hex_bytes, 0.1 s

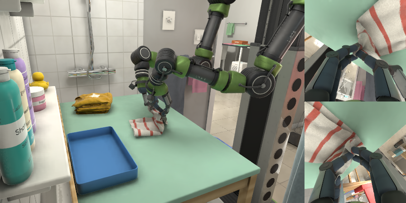R 17 360 941, 39 91 12, 33 -26 91, 0, tips 0 -12 143, 12 -1 145, -12 -1 144. L 60 347 841, 31 94 18, -85 19 49, 0, tips 0 9 144, 12 -3 146, -12 2 145. Base. Camera 1238, 1 34 94, 100 -3 0

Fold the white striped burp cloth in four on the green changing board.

8287DC8117DF7E7803FFF80080080080080080080080080083782882582D7CC7FCFFF800800800800800800800800800800800800
